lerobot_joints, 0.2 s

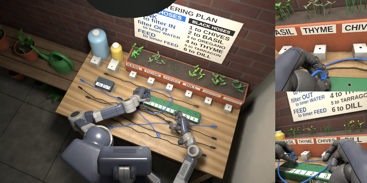R joints 9 5 -18 101 67 -53 -13, 464 40 961, 1 85 -52, 88 24 42, 26, tips 16 18 106, 16 75 108, 6 43 74, -10 40 66, -22 39 60. L joints 76 51 -99 112 13 -63 91, 517 249 912, 36 -32 -87, -77 -63 -9, 0, tips 21 -40 124, 25 -60 126, 5 -50 121, -10 -43 56, -22 -42 51. Torso joints 590. Base. Camera -24 -114 2372, 33 27 -91, 61 -79 -2
{"right_j1.pos": 9.0, "right_j2.pos": 5.5, "right_j3.pos": -17.9, "right_j4.pos": 100.6, "right_j5.pos": 66.6, "right_j6.pos": -53.5, "right_j7.pos": -13.1, "right_grip.pos": 27, "right_thumb_x.pos": 16.1, "right_thumb_y.pos": 18.1, "right_thumb_z.pos": 106.3, "right_index_x.pos": 16.3, "right_index_y.pos": 75.1, "right_index_z.pos": 107.7, "right_middle_x.pos": 6.3, "right_middle_y.pos": 43.3, "right_middle_z.pos": 74.5, "right_ring_x.pos": -10.1, "right_ring_y.pos": 40.3, "right_ring_z.pos": 65.7, "right_little_x.pos": -21.7, "right_little_y.pos": 38.9, "right_little_z.pos": 59.7, "left_j1.pos": 76.2, "left_j2.pos": 50.8, "left_j3.pos": -98.6, "left_j4.pos": 112.4, "left_j5.pos": 13.1, "left_j6.pos": -63.4, "left_j7.pos": 90.7, "left_grip.pos": 0, "left_thumb_x.pos": 20.9, "left_thumb_y.pos": -39.5, "left_thumb_z.pos": 123.8, "left_index_x.pos": 24.5, "left_index_y.pos": -60.1, "left_index_z.pos": 126.0, "left_middle_x.pos": 5.3, "left_middle_y.pos": -49.7, "left_middle_z.pos": 121.2, "left_ring_x.pos": -10.5, "left_ring_y.pos": -42.6, "left_ring_z.pos": 55.8, "left_little_x.pos": -22.0, "left_little_y.pos": -41.6, "left_little_z.pos": 50.9, "t1.pos": 590.3, "forward.pos": 0.0, "left.pos": 0.0, "turn_left.pos": 0.0}

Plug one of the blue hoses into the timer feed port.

{"right_j1.pos": 9.0, "right_j2.pos": 5.6, "right_j3.pos": -17.8, "right_j4.pos": 100.5, "right_j5.pos": 66.6, "right_j6.pos": -53.5, "right_j7.pos": -13.1, "right_grip.pos": 27, "right_thumb_x.pos": 15.8, "right_thumb_y.pos": 17.6, "right_thumb_z.pos": 106.6, "right_index_x.pos": 16.3, "right_index_y.pos": 74.1, "right_index_z.pos": 107.7, "right_middle_x.pos": 6.3, "right_middle_y.pos": 43.1, "right_middle_z.pos": 74.5, "right_ring_x.pos": -10.1, "right_ring_y.pos": 40.3, "right_ring_z.pos": 65.6, "right_little_x.pos": -20.9, "right_little_y.pos": 38.8, "right_little_z.pos": 59.6, "left_j1.pos": 76.0, "left_j2.pos": 50.6, "left_j3.pos": -98.6, "left_j4.pos": 112.1, "left_j5.pos": 13.1, "left_j6.pos": -63.0, "left_j7.pos": 90.8, "left_grip.pos": 0, "left_thumb_x.pos": 16.0, "left_thumb_y.pos": -48.5, "left_thumb_z.pos": 120.8, "left_index_x.pos": 23.0, "left_index_y.pos": -52.3, "left_index_z.pos": 123.1, "left_middle_x.pos": 5.4, "left_middle_y.pos": -51.7, "left_middle_z.pos": 123.3, "left_ring_x.pos": -10.7, "left_ring_y.pos": -42.8, "left_ring_z.pos": 55.6, "left_little_x.pos": -21.6, "left_little_y.pos": -41.6, "left_little_z.pos": 50.8, "t1.pos": 590.2, "forward.pos": -0.1, "left.pos": -0.2, "turn_left.pos": 0.0}
